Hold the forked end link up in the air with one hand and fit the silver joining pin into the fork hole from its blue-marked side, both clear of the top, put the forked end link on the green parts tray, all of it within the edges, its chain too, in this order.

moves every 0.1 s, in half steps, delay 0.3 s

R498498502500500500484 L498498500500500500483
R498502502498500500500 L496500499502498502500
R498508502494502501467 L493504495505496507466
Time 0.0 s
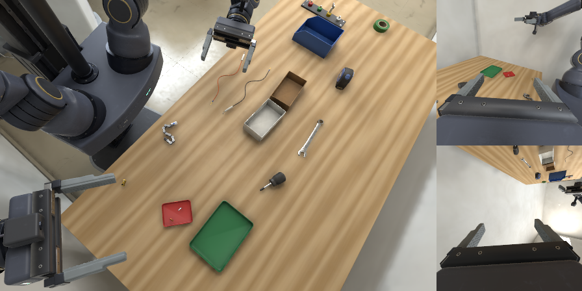C568 R468597260594518529469511594110e376556306 L510635364472513405404497528110e481566439

R496520503490504503500 L488510488512492514500
R497530507484506504460 L483514478522486523460
R497544507477508508470 L477518469529480532462
R495554509471510510468 L473522466532476538460
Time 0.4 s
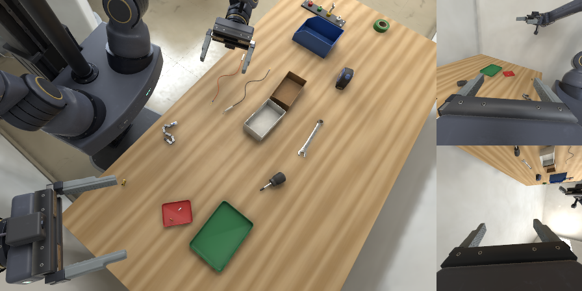C568 R468598260594519528470514594098e376556306 L510636364474515405404493526103e480566439

R495562509468510513500 L470526462532472540500
R495566509466510515481 L470526462532470540477
R493568507466510515500 L470524464530466540500
R493568509466510515489 L470524464530464540500
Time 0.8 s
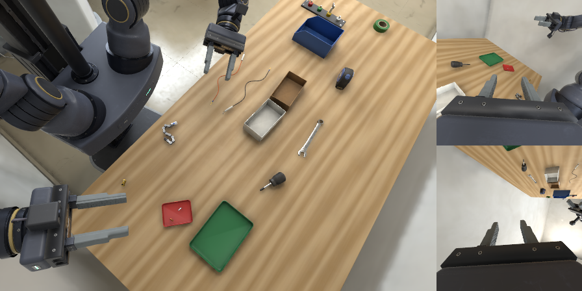C568 R468608262594529518474528593044e374555309 L505640357482529406406467508046e475562437

R493568509466510517500 L470524464528462538500
R493568509466508519500 L470524464526460537500
R494566511469508521500 L470526464524458537500
R496566513471506523500 L470526464524456537500
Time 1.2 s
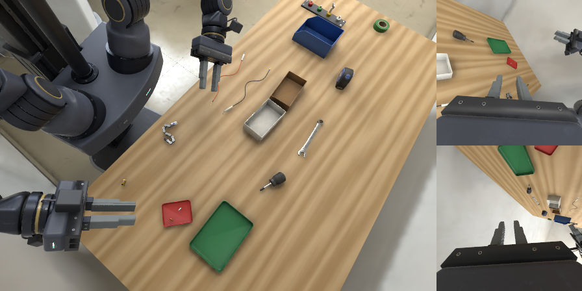C568 R467622263591541503476547585020e372555312 L500646349494545411421443477030e468559436

R500562514476506526500 L471524466521456533500
R500562516478506528500 L469524466521454531500
R502556516483504525500 L470524476518458526500
R503552518487504524500 L470524486517462522500
